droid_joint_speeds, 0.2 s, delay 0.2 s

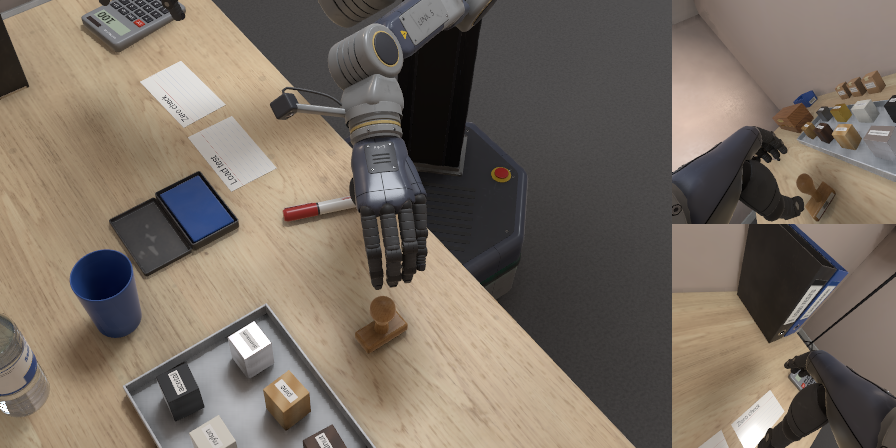R joints -19 71 42 96 -89 -110 38, 440 -384 195, 13 7 -99, -28 -96 -10, 96, tips 15 -12 123, 21 106 124, 4 106 125, -13 107 122, -28 104 102. L joints -37 66 23 41 -67 -55 49, 752 -12 123, 45 15 -88, -84 -27 -47, 64, tips 15 -7 125, 21 -86 126, 4 -86 125, -12 -87 122, -28 -89 109. Torso joints 578. Camera 1320 54 952, -59 -12 -80, -18 98 -1

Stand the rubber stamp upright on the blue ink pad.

[0.00, 0.00, 0.00, 0.00, 0.00, 0.00, 0.00, 0.00, 0.000, 0.000, 0.000, 0.000, 0.000, 0.000, 0.000, 0.000, 0.000, 0.000, 0.000, 0.000, 0.000, 0.000, 0.000, 0.00, 0.00, 0.01, 0.00, -0.01, 0.00, 0.00, 0.34, 0.000, 0.000, 0.000, 0.000, 0.000, 0.000, 0.000, 0.000, 0.000, 0.000, 0.000, 0.000, 0.000, 0.000, 0.000, 0.000]
